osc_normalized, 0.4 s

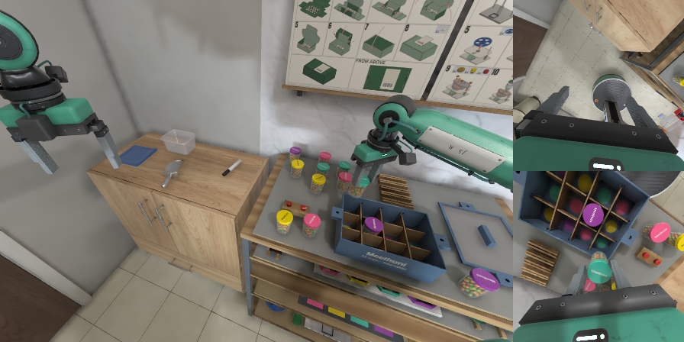R 542 -390 172, 1 0 -100, -18 98 -1, 45. L 501 284 333, 0 0 -100, 0 -100 0, 110. Base. Camera 140 -12 577, 76 -10 -64, -14 -99 0

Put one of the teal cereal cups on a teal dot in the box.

[-0.088, 0.043, -0.053, -0.004, -0.010, 0.125, 0.23, 0.000, 0.000, 0.000, 0.000, 0.000, 0.000, -1.00, 0.000, 0.000, 0.000]
